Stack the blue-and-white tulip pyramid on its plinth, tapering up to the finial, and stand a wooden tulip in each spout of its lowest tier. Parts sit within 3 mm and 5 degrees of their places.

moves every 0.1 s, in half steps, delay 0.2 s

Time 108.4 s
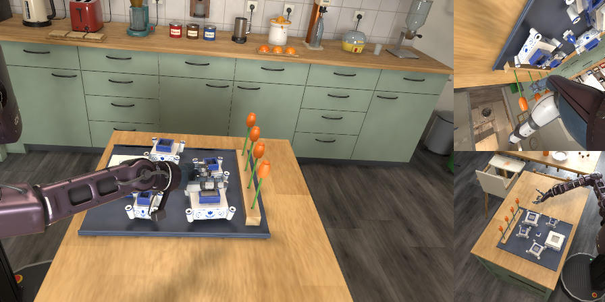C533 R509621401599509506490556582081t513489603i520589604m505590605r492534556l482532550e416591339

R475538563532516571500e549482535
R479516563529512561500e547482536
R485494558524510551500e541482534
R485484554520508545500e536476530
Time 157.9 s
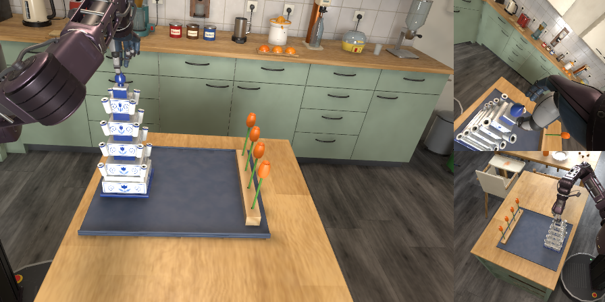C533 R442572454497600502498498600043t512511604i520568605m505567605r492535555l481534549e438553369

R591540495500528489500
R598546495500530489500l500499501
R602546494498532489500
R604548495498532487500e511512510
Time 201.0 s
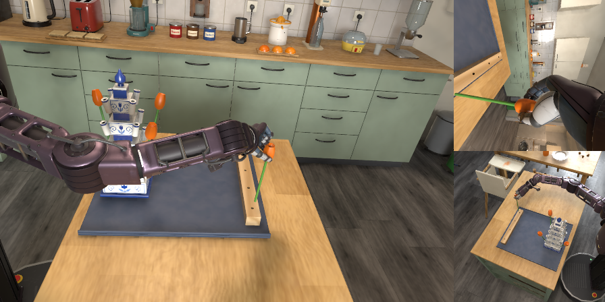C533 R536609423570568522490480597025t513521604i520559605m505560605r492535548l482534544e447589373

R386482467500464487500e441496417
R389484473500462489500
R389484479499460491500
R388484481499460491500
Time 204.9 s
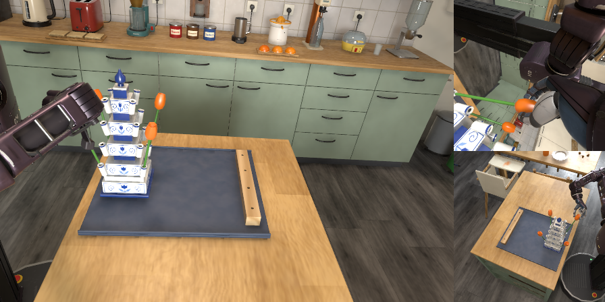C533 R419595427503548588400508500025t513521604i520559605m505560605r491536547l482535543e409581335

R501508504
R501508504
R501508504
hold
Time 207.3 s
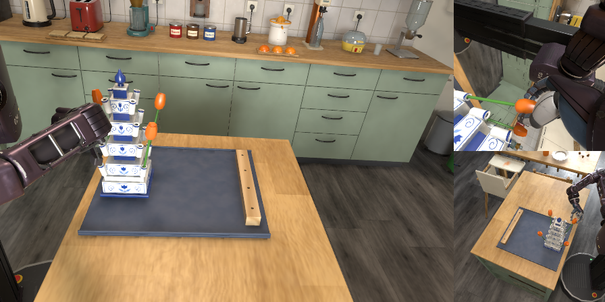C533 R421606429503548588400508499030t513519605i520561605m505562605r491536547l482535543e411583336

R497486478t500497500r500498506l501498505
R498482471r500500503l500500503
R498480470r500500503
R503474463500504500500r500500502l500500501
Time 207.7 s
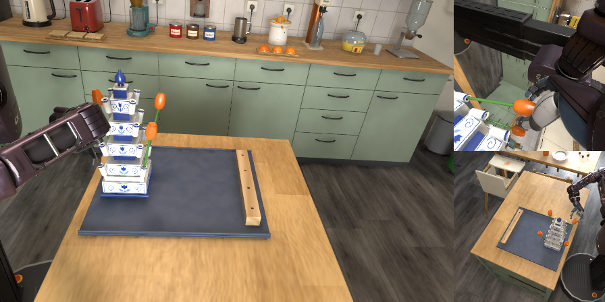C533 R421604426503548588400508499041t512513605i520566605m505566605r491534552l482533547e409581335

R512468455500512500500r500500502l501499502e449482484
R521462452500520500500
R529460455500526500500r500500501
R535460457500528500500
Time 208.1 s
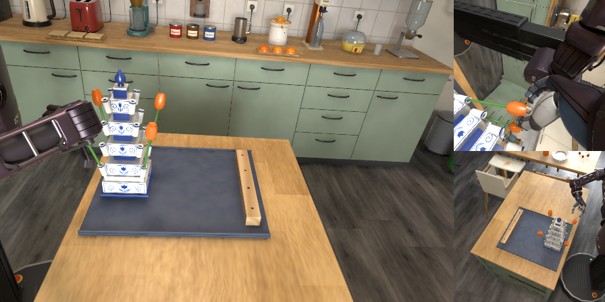C533 R422598418507548587400508504041t513513605i520566605m505566605r491534554l482533549e401577332

R535460462500526500500r500499501e466496494
R523474477500518500500e480502497
R509490493e494504500
hold
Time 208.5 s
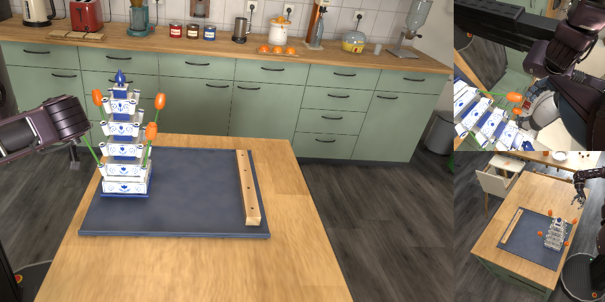C533 R429591409523548585403508522041t513513605i520566605m505566605r492534555l482533550e392575330

hold
hold
hold
hold
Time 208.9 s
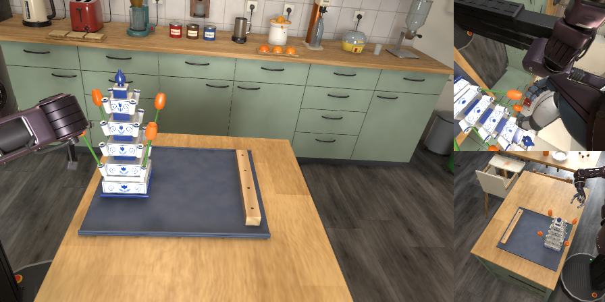C533 R430590408524548584403508523041t513513605i520566605m505566605r492533556l482533550e391576329

hold
hold
hold
hold
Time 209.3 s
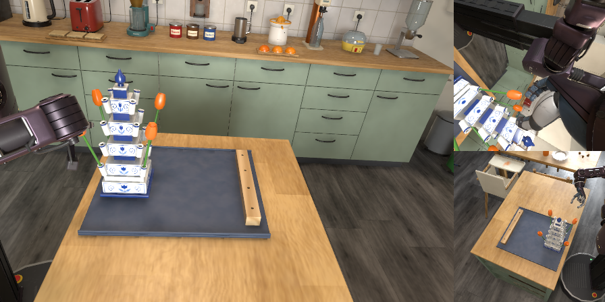C533 R430590408524548584403508523041t513513605i520566605m505566605r492533556l482533550e391576329

done
